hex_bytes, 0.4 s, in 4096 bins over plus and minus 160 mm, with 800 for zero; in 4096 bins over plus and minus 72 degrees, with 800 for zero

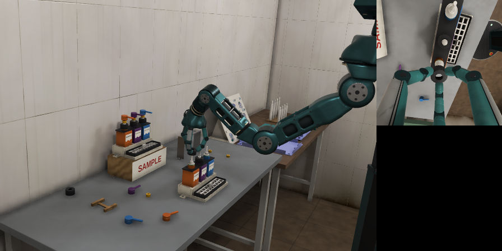R 47 507 1442, 0 100 0, 66 0 -75, 29, tips 0 -23 151, 19 11 152, -21 12 151. Base. Camera 702, 2 28 96, 100 -6 0

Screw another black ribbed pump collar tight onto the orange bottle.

8147F9875800800800E8480080080080C80080C800800800800800800
